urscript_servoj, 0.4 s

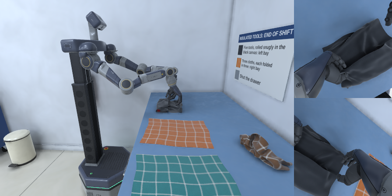R joints 10 60 -39 50 34 -83 20, 634 -111 903, -35 10 -93, 94 5 -34, 39, tips 15 20 124, 21 74 125, 4 74 125, -13 75 122, -27 76 109. L joints -1 71 -33 17 41 -88 13, 603 99 871, -67 -16 -73, -74 5 67, 16, tips 15 -31 124, 21 -62 125, 4 -62 125, -13 -62 121, -28 -64 109. Torso joints 601. Base. Camera 587 -1226 1282, -12 95 -30, 99 12 -4
servoj([0.1665, 1.0512, -0.6879, 0.8792, 0.6013, -1.4559, 0.3568]) # right
rq_move(151) # right
set_thumb([0.015, 0.020, 0.124]) # right
set_index([0.021, 0.074, 0.125]) # right
set_middle([0.004, 0.074, 0.125]) # right
set_ring([-0.013, 0.075, 0.122]) # right
set_little([-0.027, 0.076, 0.109]) # right
servoj([-0.0180, 1.2312, -0.5724, 0.3016, 0.7070, -1.5412, 0.2335]) # left
rq_move(213) # left
set_thumb([0.015, -0.031, 0.124]) # left
set_index([0.021, -0.062, 0.125]) # left
set_middle([0.004, -0.062, 0.125]) # left
set_ring([-0.013, -0.062, 0.121]) # left
set_little([-0.028, -0.064, 0.109]) # left
set_torso([0.601])
set_base([0.000, 0.000, 0.0000])

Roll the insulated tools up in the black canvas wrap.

rq_move(152) # right
set_little([-0.027, 0.077, 0.109]) # right
servoj([-0.0231, 1.2481, -0.5707, 0.2796, 0.7001, -1.4911, 0.2185]) # left
rq_move(180) # left
set_thumb([0.015, -0.026, 0.124]) # left
set_index([0.021, -0.069, 0.125]) # left
set_middle([0.004, -0.069, 0.125]) # left
set_ring([-0.013, -0.069, 0.121]) # left
set_little([-0.028, -0.071, 0.109]) # left
set_base([0.000, 0.000, -0.0001])
